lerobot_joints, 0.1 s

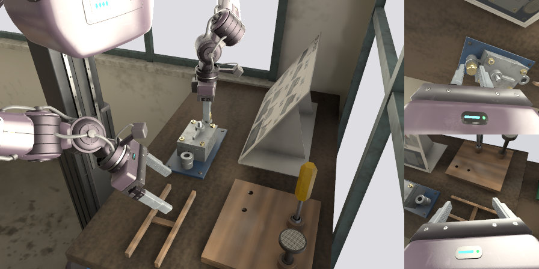R joints 45 71 -110 132 14 -34 -128, 328 -111 937, 52 44 -73, 64 -77 0, 98. L joints 6 71 -52 135 -69 -44 -15, 202 236 901, 0 0 -100, 49 -87 0, 33. Torso joints 859. Base. Camera 688 -482 1463, -46 66 -60, 82 57 0
{"right_j1.pos": 45.1, "right_j2.pos": 71.0, "right_j3.pos": -110.5, "right_j4.pos": 132.2, "right_j5.pos": 14.3, "right_j6.pos": -33.9, "right_j7.pos": -128.1, "right_grip.pos": 89, "left_j1.pos": 5.9, "left_j2.pos": 71.3, "left_j3.pos": -51.7, "left_j4.pos": 134.6, "left_j5.pos": -68.5, "left_j6.pos": -44.5, "left_j7.pos": -15.4, "left_grip.pos": 30, "t1.pos": 859.3, "forward.pos": 0.0, "left.pos": 0.0, "turn_left.pos": 0.0}

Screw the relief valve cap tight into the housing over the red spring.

{"right_j1.pos": 45.1, "right_j2.pos": 71.0, "right_j3.pos": -110.5, "right_j4.pos": 132.2, "right_j5.pos": 14.3, "right_j6.pos": -33.9, "right_j7.pos": -128.1, "right_grip.pos": 89, "left_j1.pos": 4.1, "left_j2.pos": 70.9, "left_j3.pos": -49.7, "left_j4.pos": 134.8, "left_j5.pos": -69.3, "left_j6.pos": -45.1, "left_j7.pos": 12.8, "left_grip.pos": 30, "t1.pos": 859.3, "forward.pos": 0.1, "left.pos": 0.1, "turn_left.pos": 0.0}
